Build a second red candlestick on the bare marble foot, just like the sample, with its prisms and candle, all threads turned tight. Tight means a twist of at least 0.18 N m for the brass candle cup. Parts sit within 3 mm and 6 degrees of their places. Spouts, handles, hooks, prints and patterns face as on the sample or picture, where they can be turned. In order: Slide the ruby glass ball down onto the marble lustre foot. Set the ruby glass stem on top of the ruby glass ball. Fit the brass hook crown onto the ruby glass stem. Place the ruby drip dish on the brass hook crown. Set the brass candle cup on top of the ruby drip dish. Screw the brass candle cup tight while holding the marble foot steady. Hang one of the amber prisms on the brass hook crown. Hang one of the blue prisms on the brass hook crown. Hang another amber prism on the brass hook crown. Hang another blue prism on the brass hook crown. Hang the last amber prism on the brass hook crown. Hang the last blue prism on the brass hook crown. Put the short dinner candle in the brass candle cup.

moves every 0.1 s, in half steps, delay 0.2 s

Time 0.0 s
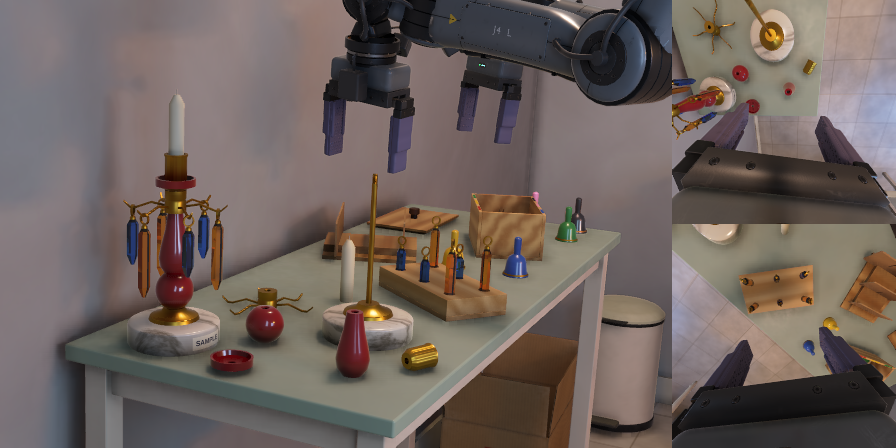C512 R566560698491600502451494587094e632517631 L513556597499599513578509438094e577515529

hold
L499500499
L494500497500504503500
L486500492497512509500
L477498487496520513500
L468496481496528519500
L461494477494536524500
L455492472491544527500
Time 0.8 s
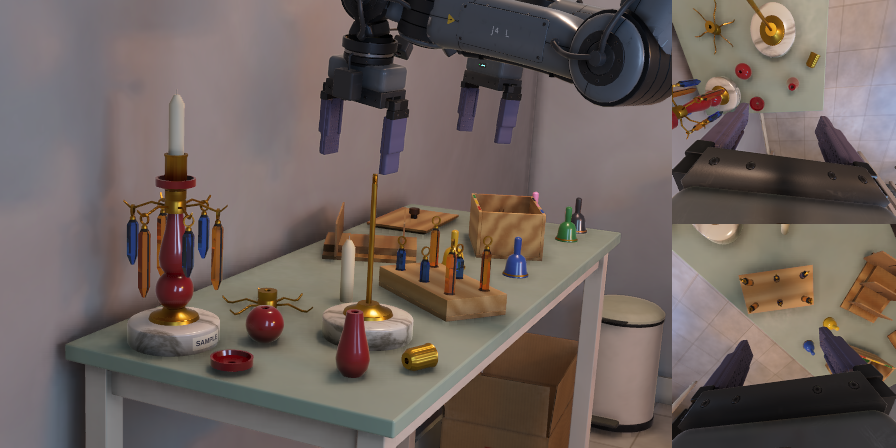C512 R566560698491600502451494587094e632517631 L510556596494599512571512431094e576515527

L448488471488550530500
L444486470484558535500
L444482470479564538500
L446478469475570539500e472498444
L451476471469576539500e475496441
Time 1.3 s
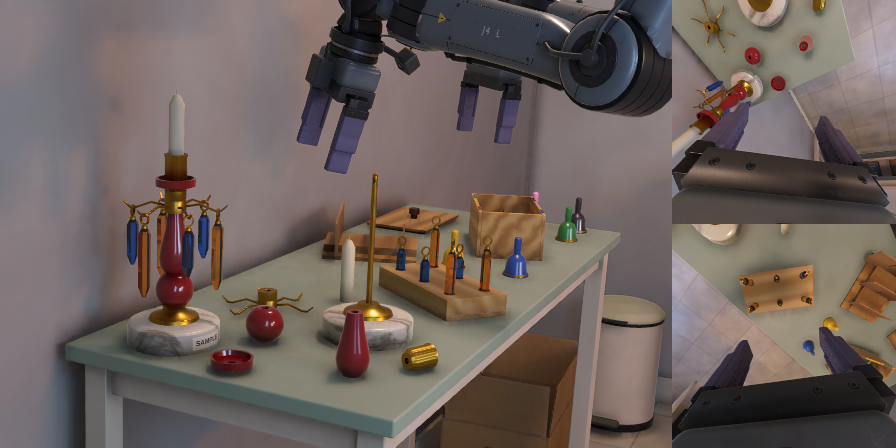C512 R566559698491600502451494587094e632517631 L497553588472595510530518406094e571516516

L457476473463582540500e473492434
L461474475459586541500e472486427
L469476477453588541500e472482425
L481480482448590542500e473478423
L491482483445592542500e476474423
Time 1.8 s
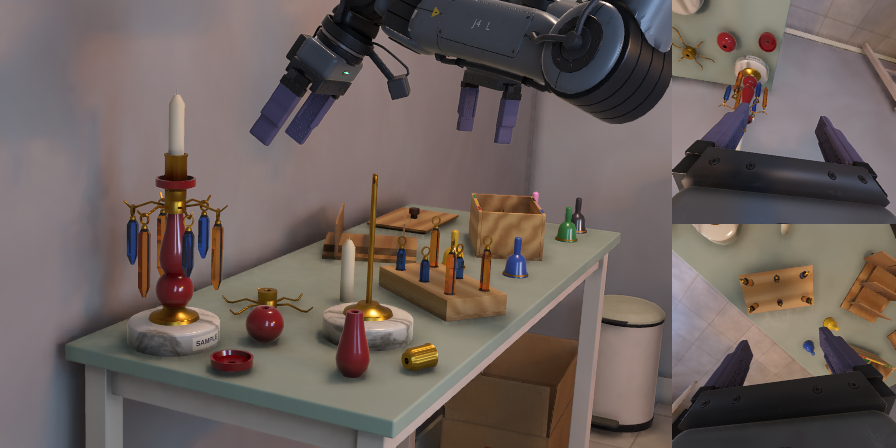C512 R566559698491600502451494587094e632517631 L483547581445583513455484412094e563514499

L502486483442592539500e479470423
L513496483441592538500e479466423
L525502482441592538500e480462424
L533508476440590535500e483458427
L540514472442586533500e487454431
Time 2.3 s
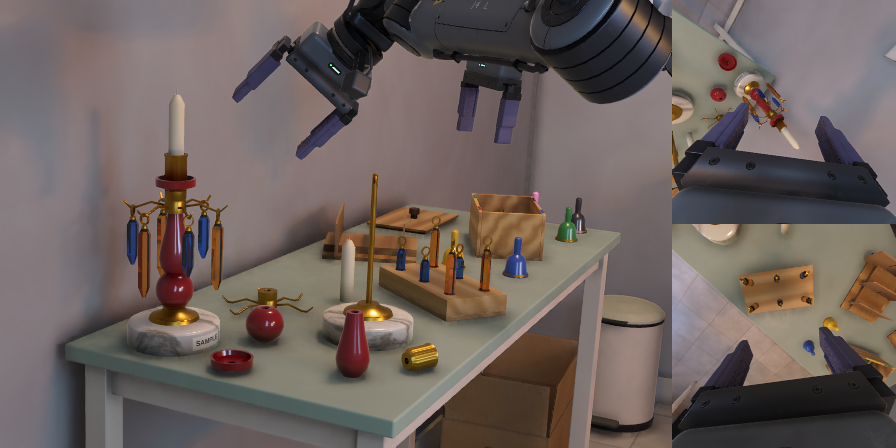C512 R566560698491600502451494587094e632517631 L482543576433569528427432495094e556506477

L543518466443584532500e489450435
L542522457446580529500e489448438
L539524449449574526500e489446444
L536524443450568525500e491446448
L530520441454562523500e494446454
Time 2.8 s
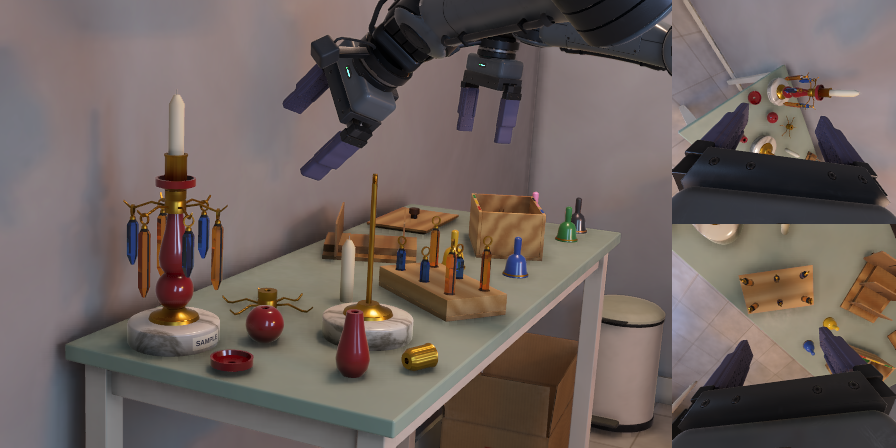C512 R566560698491600502451494587094e632517631 L493547567441569543482437576094e552493458

L525516438458558519500e496448458
L519514438462550514500e496450463
L515512443467544513500
L511508447472538512500
L508506453478530509500
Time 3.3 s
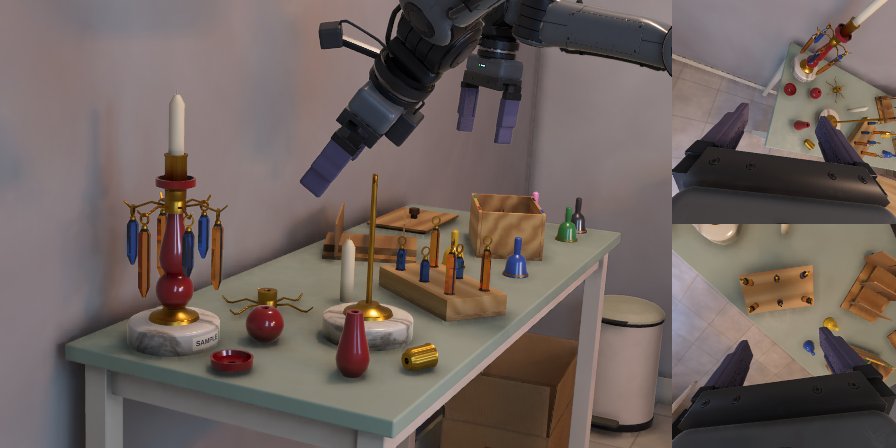C512 R566560698491600502451494587094e632517631 L501552552451576543538473589094e550479446

L507506460480524506500
L505504472486518503500
L504502484492510503500
L501500493496504502500
hold
